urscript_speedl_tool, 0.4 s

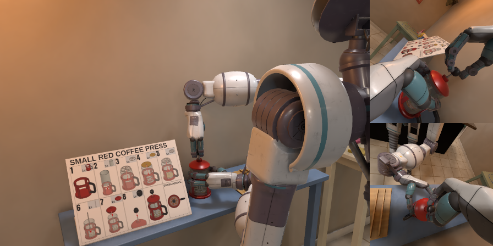R 44 493 1207, 6 94 34, -14 35 -93, 18, tips 21 38 152, 33 78 154, 8 76 153. L 52 592 1198, -56 13 82, 82 -1 57, 81, tips 22 -9 153, 30 -107 155, 6 -112 155. Base. Camera 699, -1 29 96, 100 3 0

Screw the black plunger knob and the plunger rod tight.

speedl(in_tool([-0.005, -0.003, 0.001, 0.00, 0.69, 1.85]), a=5) # right
rq_move(248) # right
set_thumb([0.000, 0.000, 0.000]) # right
set_index([0.000, 0.000, 0.000]) # right
set_middle([0.000, 0.000, 0.000]) # right
speedl(in_tool([0.000, 0.000, 0.000, 0.00, 0.00, 0.00]), a=5) # left
rq_move(113) # left
set_thumb([0.000, 0.000, 0.000]) # left
set_index([0.000, 0.000, 0.000]) # left
set_middle([0.000, 0.000, 0.000]) # left
set_base([0.000, 0.000, 0.000])
